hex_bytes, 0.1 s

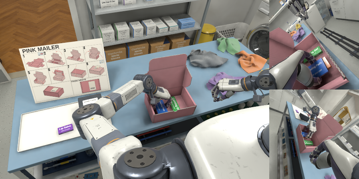R 399 692 580, -16 99 7, -89 -17 42, 0, tips 15 41 124, 24 50 125, 6 50 125, -10 41 60, -22 40 55. L 150 802 618, 0 100 0, -97 0 -26, 49, tips 15 -11 124, 24 -76 126, 7 -76 125, -10 -42 56, -22 -42 51. Base. Camera 833, 1 74 68, 100 -1 0

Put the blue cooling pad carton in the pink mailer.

800800800800800800FFF8008008008008008008008008008008008008008008008008008008008008008AF7DE8F481A80C79881080479881B800800800800800800800800800
